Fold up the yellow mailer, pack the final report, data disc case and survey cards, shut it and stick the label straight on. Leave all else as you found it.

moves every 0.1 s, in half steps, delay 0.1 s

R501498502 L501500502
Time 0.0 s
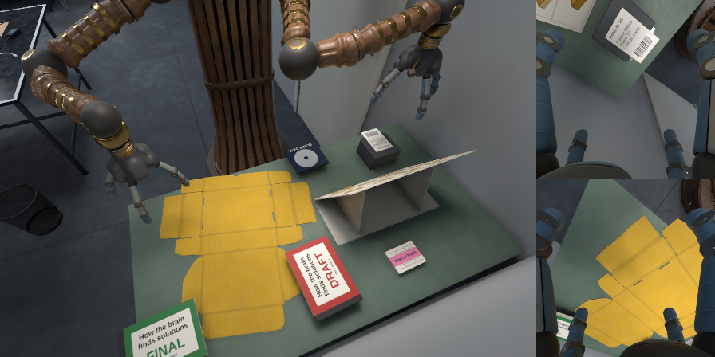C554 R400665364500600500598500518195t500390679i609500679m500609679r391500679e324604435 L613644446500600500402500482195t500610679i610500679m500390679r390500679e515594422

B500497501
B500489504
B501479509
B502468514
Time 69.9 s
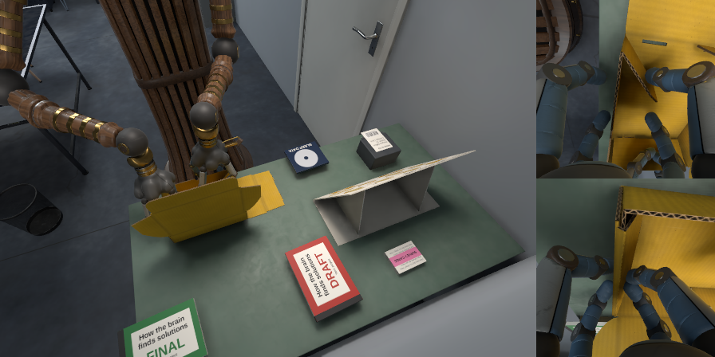C554 R407696357515594469593476471023t500470673i507506677m497512672r473492674e302607415 L439695393491599489597506475077t500549679i548500678m500453679r446501680e451632504

L468496498505448513500m500501500r502499499
L491492500500486504500t500495498i494500498m498506498r506499498
L513484500496520498500t500491497i488500497m497511497r510500497
L524470500494536493500t500493498i490500498m497509498r509500498
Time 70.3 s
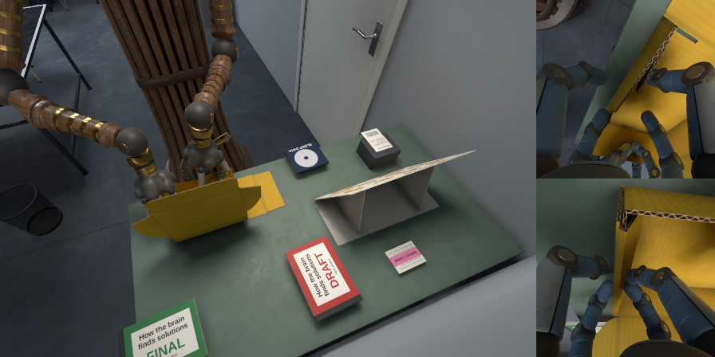C554 R407696357515594469593475471022t500470673i507506677m496512672r473492674e302607415 L434694392487598488599513499071t500546678i545500678m503455678r453500678e451632504

L531452504494536493500t500497500i496500500m498506499r504500500
L536432508494522495500r500500501
L551432513492512498500t500507502i510500503m499490503r492500503
L577456518487508500500i509500502r493500502
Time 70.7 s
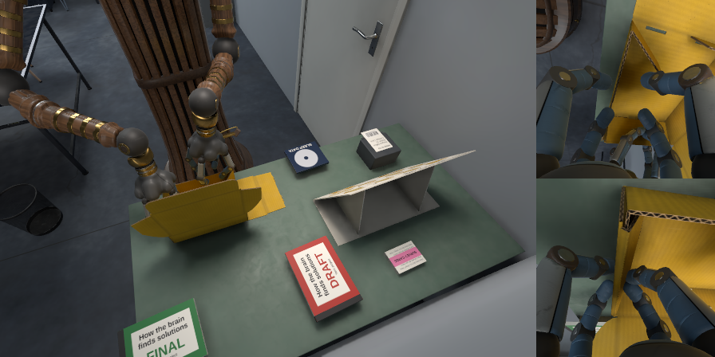C554 R408696357515594469592475471022t500471673i507506677m496512672r473492674e302607416 L441682392489598485597508478060t500542677i539500677m500462677r459500677e451632505

L598478521484508501500
L604488522481508502500
L605492520481508502500m500499500
L604496522482508500500
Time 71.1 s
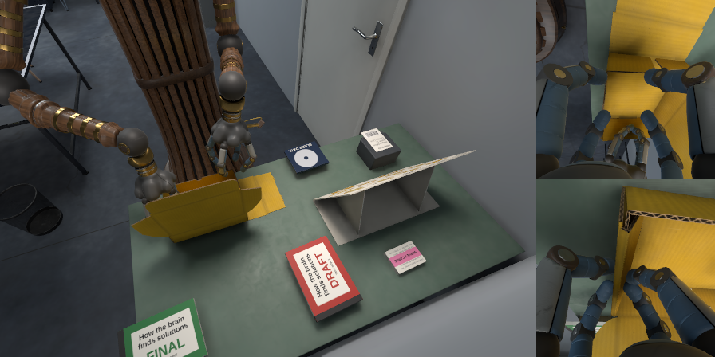C554 R408696357515594469592475471022t500471673i507506677m496512672r473492674e302607416 L461676396486595474595506470075t500548679i547500679m500453679r453500679e455633514

L601508521482506500500
L593530519482506500500e514500535
L580548517484506501500
L565558513487504500500
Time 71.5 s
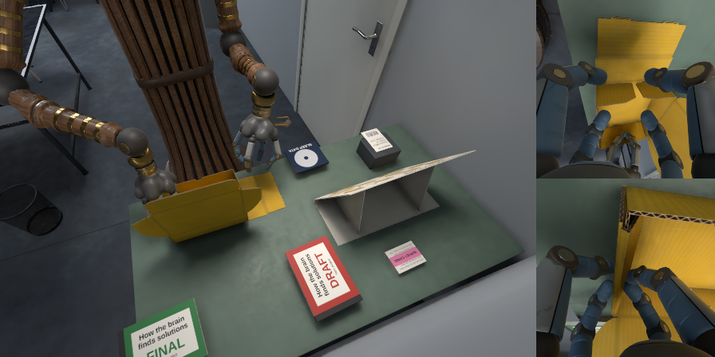C554 R408696357515594469592475471022t500471673i507506677m496512672r473492674e302607416 L482680400483591462593502464075t500548679i548500679m500453679r452500679e457633521

L552556511491502500500
R501516503 L535546510494502499500
L522530506
L510514502496500498500
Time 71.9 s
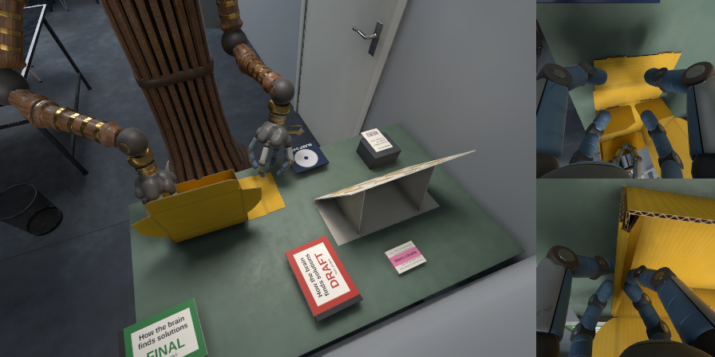C554 R408696357515594469592475471022t500471673i507506677m496512672r473492674e302607416 L492691402482588457592501462075t500548679i548500679m500453679r452500679e458633524

L502502501498500499500
hold
hold
hold
hold
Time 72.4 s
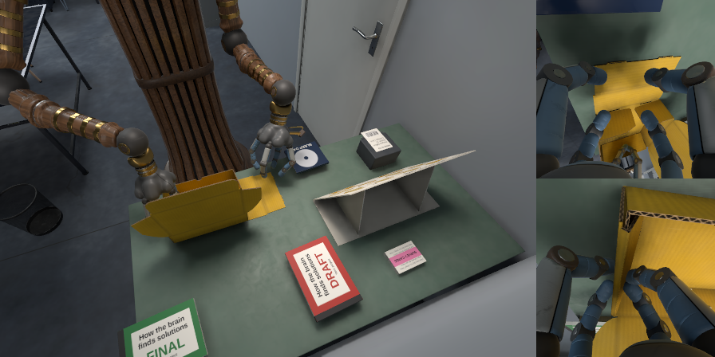C554 R408696357515594469592475471022t500471673i507506677m496512672r473492674e302607416 L493692402482588456593500462075t500548679i548500679m500453679r452500679e458633525

L498500499
hold
hold
hold
L511522476500508500500
